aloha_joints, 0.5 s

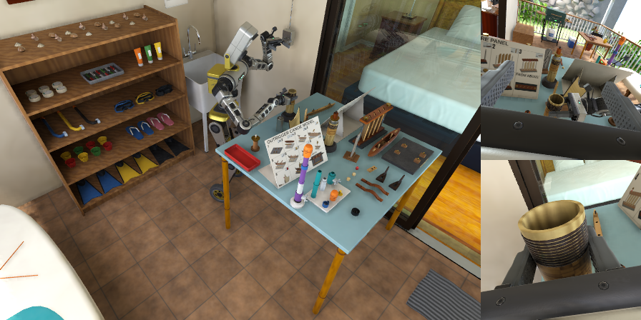R joints 56 30 -68 111 -139 22 21, 471 93 1098, 44 89 -14, 90 -44 0, 56. L joints 36 58 39 138 -81 80 24, 316 253 1363, 80 -60 -7, -60 -80 6, 110. Torso joints 464. Base. Camera 832 -1802 2211, -28 68 -68, 93 38 0
[0.636, 1.017, 0.675, 2.416, -1.405, 1.403, 0.418, 1.00, 0.974, 0.527, -1.189, 1.932, -2.417, 0.379, 0.373, 0.51, 0.464, 0.000, 0.000, 0.000]

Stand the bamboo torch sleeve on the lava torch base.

[0.635, 1.016, 0.676, 2.416, -1.406, 1.404, 0.417, 1.00, 0.919, 0.523, -1.204, 1.898, -2.441, 0.328, 0.339, 0.78, 0.464, 0.000, 0.000, 0.000]
